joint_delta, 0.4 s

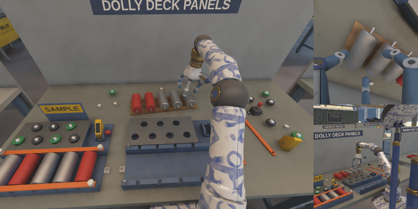R joints 18 46 23 48 -8 89 -97, 637 -45 932, -2 14 -99, -11 98 14, 80, tips 0 -48 146, 42 24 147, -42 24 147. Torso joints 388. Base. Camera 23 147 1417, 73 -3 -69, -5 -100 0

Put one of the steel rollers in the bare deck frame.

R509496500556500450495501t500500500i500500500m500500500 B500500500
